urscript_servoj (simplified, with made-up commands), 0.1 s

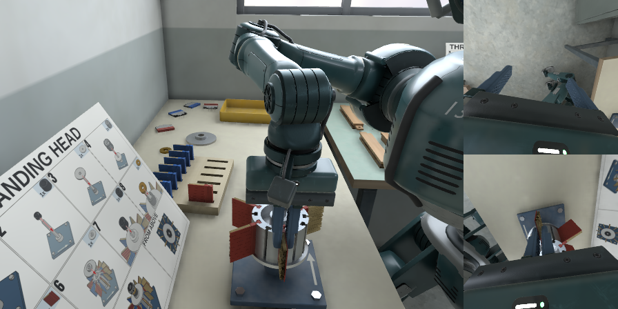R joints 106 3 -91 96 -74 89 -168, 353 74 130, 0 -1 -100, 99 -17 0, 6. L joints 140 25 66 116 50 70 94, -3 561 175, -1 0 -100, 84 -54 -1, 110. Torso joints 283. Base. Camera 472 428 449, -11 -88 -45, -99 12 0
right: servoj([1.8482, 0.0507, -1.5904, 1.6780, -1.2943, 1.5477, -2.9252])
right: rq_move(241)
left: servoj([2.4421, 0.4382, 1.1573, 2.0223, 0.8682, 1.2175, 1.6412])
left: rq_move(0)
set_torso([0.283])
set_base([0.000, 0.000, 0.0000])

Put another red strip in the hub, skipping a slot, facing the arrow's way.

right: servoj([1.8369, 0.0505, -1.6104, 1.6880, -1.3080, 1.5263, -2.9261])
right: rq_move(211)
set_base([0.000, 0.000, -0.0001])
